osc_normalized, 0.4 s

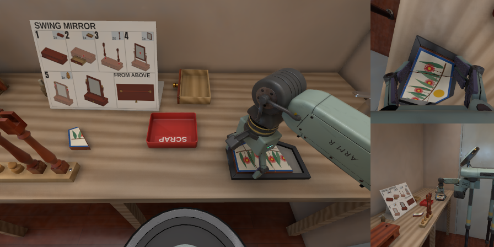R 493 -172 27, 0 0 -100, 90 43 0, 95. Base. Head 0 49. Camera 234 0 476, 66 0 -75, 0 -100 0

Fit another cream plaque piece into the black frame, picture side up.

[0.000, 0.000, -0.003, 0.000, 0.000, 0.000, -0.84, 0.000, 0.000, 0.000, 0.000, 0.000]
